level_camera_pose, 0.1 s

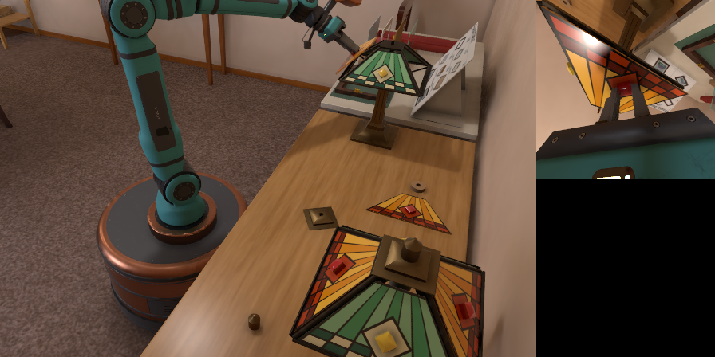R 292 504 1340, 81 57 -17, -17 49 85, 21. Base. Camera 809, 1 62 78, 100 -1 0
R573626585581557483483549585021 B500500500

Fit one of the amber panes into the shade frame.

R574627584581556483483550585000
